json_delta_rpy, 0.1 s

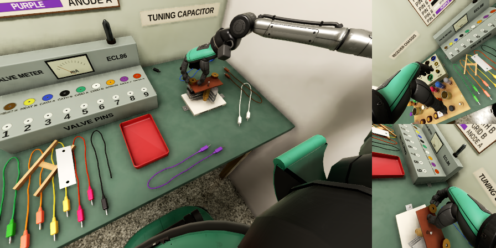R 505 -288 904, 0 0 -100, 75 66 0, 28, tips 15 26 124, 24 68 125, 6 69 125, -10 41 63, -21 39 57. L 320 378 1071, 0 0 -100, -100 0 0, 96, tips 15 12 123, 21 -106 124, 4 -106 125, -13 -107 122, -28 -104 102. Base. Head -28 47. Camera 134 -37 1260, 49 -32 -81, -46 -89 7

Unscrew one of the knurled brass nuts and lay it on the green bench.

{"right": {"position": {"x": -0.4, "y": 0.4, "z": -0.3}, "rotation": {"roll": 0.2, "pitch": 0.0, "yaw": -9.0}, "grip": 0.30, "ring": {"ring_x": 0.0, "ring_y": 0.0, "ring_z": 1.2}}}
